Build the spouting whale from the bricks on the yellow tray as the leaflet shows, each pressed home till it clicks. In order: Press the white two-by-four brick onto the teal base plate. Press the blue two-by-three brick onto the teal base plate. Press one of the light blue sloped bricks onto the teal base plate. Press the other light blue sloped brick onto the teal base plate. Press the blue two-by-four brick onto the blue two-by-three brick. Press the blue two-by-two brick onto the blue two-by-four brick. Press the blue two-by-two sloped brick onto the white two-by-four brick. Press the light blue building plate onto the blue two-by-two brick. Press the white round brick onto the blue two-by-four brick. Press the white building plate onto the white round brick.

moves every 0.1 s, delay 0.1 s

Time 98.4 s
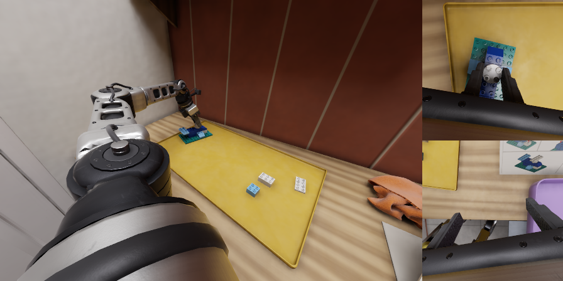C534 R574545243513594532593500462110e571479155 L483588421534592522554500416030e437533343 E562534

L500501499
L501501499
L501502500
L501502501
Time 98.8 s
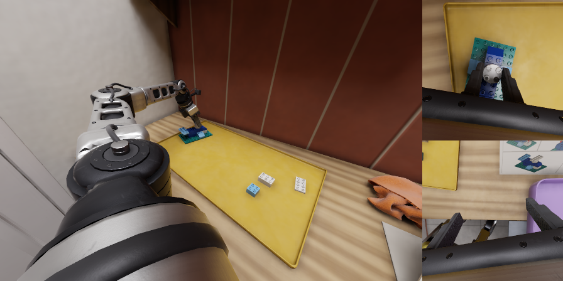C534 R574545243513594532593500462110e571479155 L483588421534592522554500416030e436533343 E562534

L500503501
L500506501
L500509500
L500511500
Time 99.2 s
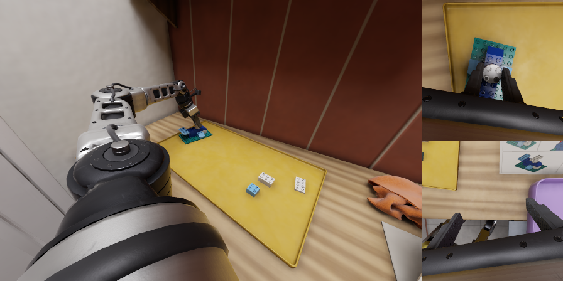C534 R574545243513594532593500462110e571479155 L483589421534591522554500416030e437533343 E562534

L500510500499500501500
hold
hold
L500506500
L500502500
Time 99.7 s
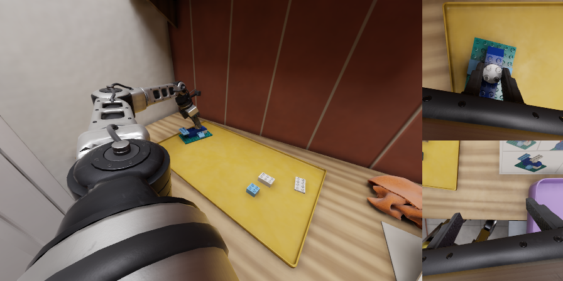C534 R574545243513594532593500462110e571479155 L483589421535591522554500416030e437533343 E562534

hold
L500501500
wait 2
L500501500500500500514
hold
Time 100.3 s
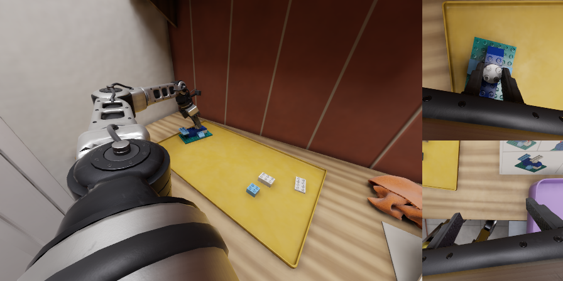C534 R574545243513594532593500462110e571479155 L483589421534592522554500416030e437533343 E562534

hold
hold
L500493500
L500482500
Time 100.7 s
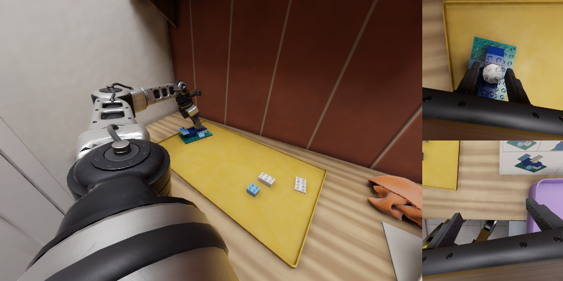C534 R574545243513594532593500462110e571479155 L483589421534592521554500416044e437533343 E562534

L507474494499498501500
L520473482499495501500
L531478473499494501506e492500496
L536485468499494501500e496502498
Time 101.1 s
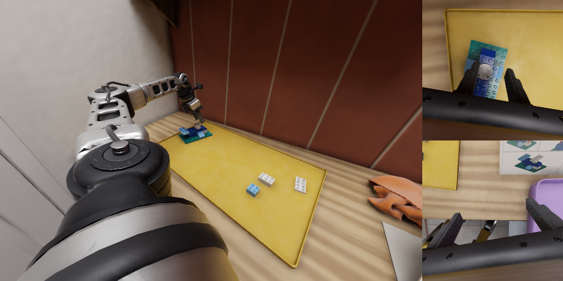C534 R574545243513594532593500462110e571479155 L487580417532592522557500418044e435533342 E562534

L539492466499494501500e499502501
L539496465499494501500
L539497465499494501500
L540499465498495501500
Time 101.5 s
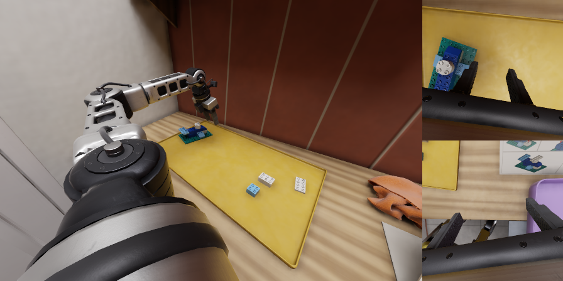C534 R574545243513594532593500462110e571479155 L503575403528593524564501423050e435533341 E562534

L540501465498495501500
L539502465499495500500
L539504465499495500500
L539505465498495501500
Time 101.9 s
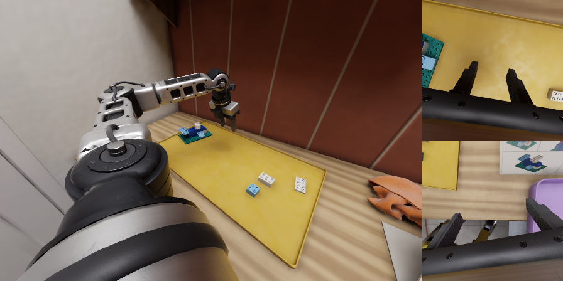C534 R574545243513594532593500462110e571479155 L521575387525593525570500429050e441533345 E562534

L539505465498495501500
L539506465499495501500
L539507465499494501500
Re500500500 L539508465499494500500e541500509
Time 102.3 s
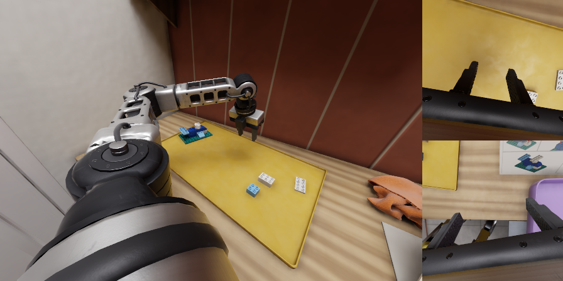C534 R574545243513594532593500462110e571479155 L538577372522594526575500434050e455534351 E562534

L539509465499495500500
L539509466499495500500
L538512466498495501500
L538513466499495501500
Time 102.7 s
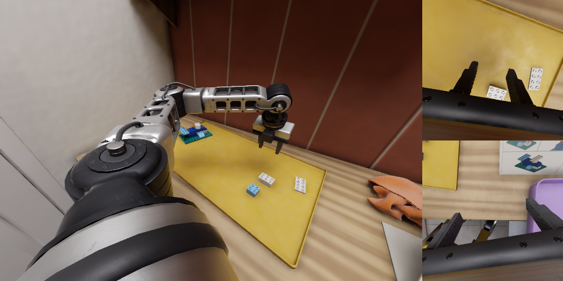C534 R574545243513594532593500462110e571479155 L555581356519595526581500441050e474535354 E562534

L537514467499494501500
L536515468499494500500
L530514472499495500500e537505490
L522512479499497500500e528501491
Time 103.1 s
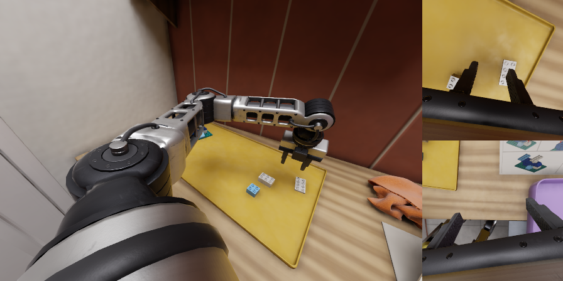C534 R574545243513594532593500462110e571479155 L572587342516595526585500448050e495538351 E562534

L514508488499498500500e516502494
L506504495
hold
hold
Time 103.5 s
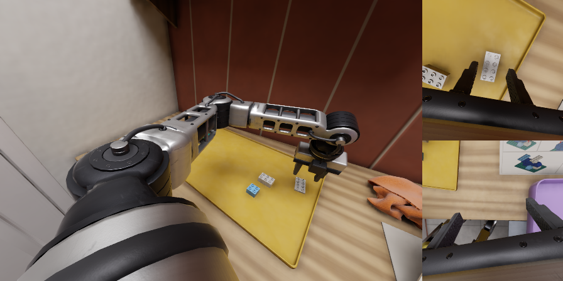C534 R574545243513594532593500462110e571479155 L578591335514596525587500451050e504540348 E562534

hold
L498510499
L497520499
L498523499
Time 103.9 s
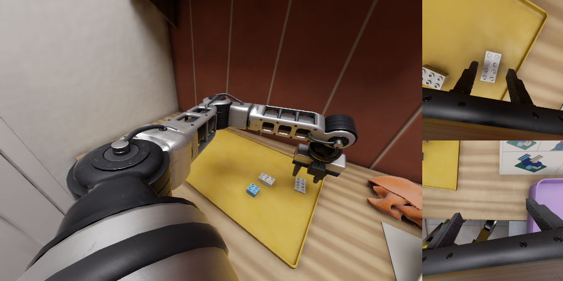C534 R574545243513594532593500462110e571479155 L578594335514596525587500451050e504540348 E562534

L499519500
L500513500
L500508500
L500504500
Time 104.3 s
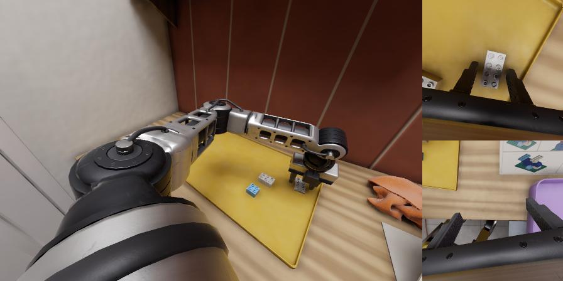C534 R574545243513594532593500462110e571479155 L578601335514596525587500451050e503544348 E562534

L500502500
L500501500
L500501500501500500460
L500500500501500500460
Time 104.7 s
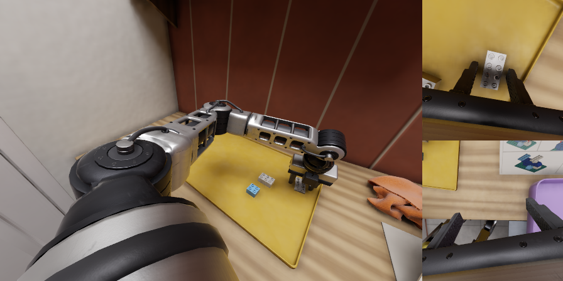C534 R574545243513594532593500462110e571479155 L578602335514596525587500451050e503544348 E562534

L500500500500500500460
L500500500500500500490
L500500500500500500490
L500500500500500500490
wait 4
L500487500
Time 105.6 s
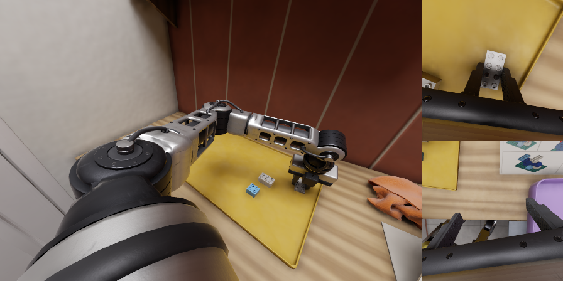C534 R574545243513594532593500462110e571479155 L578602335514595526587500451031e503544348 E562534

L500473500
L500460500
L497454502500499500500
L487455512500494500500
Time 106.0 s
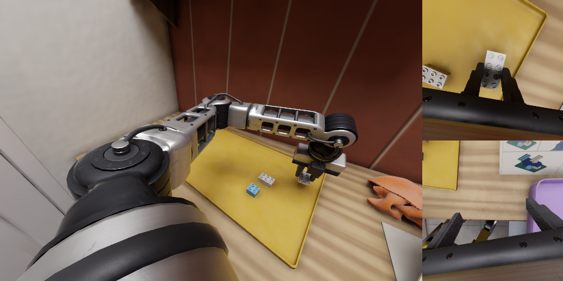C534 R574545243513594532593500462110e571479155 L578589335515595526587500451031e503540348 E562534

L476462522500488500500
L469471528500486500500
L465477532500486500500e467488508
L462483534500487501500
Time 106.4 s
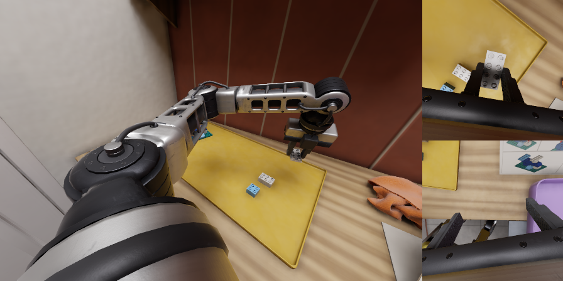C534 R574545243513594532593500462110e571479155 L567574345510595528594500467031e495534351 E562534

L461487535500487501500
L461491535500488500500
L460494536500489500500
L460496536500489500500
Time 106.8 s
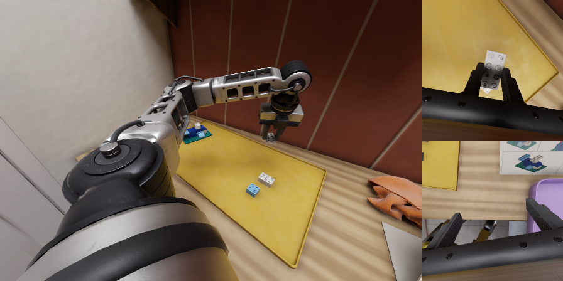C534 R574545243513594532593500462110e571479155 L549568360505595529599499485031e479531354 E562534

L460498536500488500500
L460499536500488500500
L460501536500489501500
L460503535500489501500
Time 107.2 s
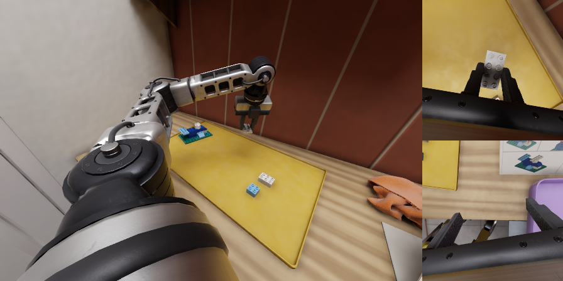C534 R574545243513594532593500462110e571479155 L531567376500596529600499503031e464532353 E562534

L460504535501489500500
L461505535501489500500
L461507536500489500500
L461508535500488500500
